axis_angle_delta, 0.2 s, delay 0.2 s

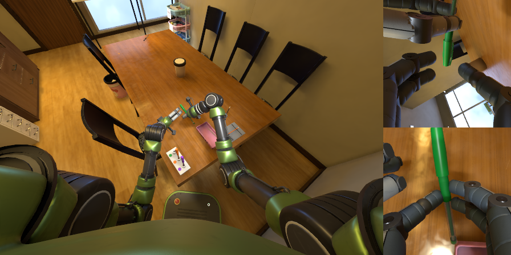R 609 78 114, 48 41 -78, 71 -70 7, 5, tips 0 -12 145, 12 9 146, -12 10 146. L 588 137 145, 87 -47 -15, 17 58 -80, 26, tips 0 22 145, 12 -21 147, -12 -21 147. Base. Camera 103 7 741, 54 5 -84, 9 -100 0

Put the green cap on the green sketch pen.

right position: -0.4 -0.9 0.3; gripper: 0.0; thumb: 0.0 1.4 -0.6; index: 0.0 -1.4 -0.7; middle: 0.0 -1.2 -0.5
left position: -0.2 0.1 0.0; gripper: 2.6; thumb: 0.0 -0.1 0.0; index: 0.0 0.0 0.0; middle: 0.0 0.0 0.0
base: 0.0 0.0 0.0
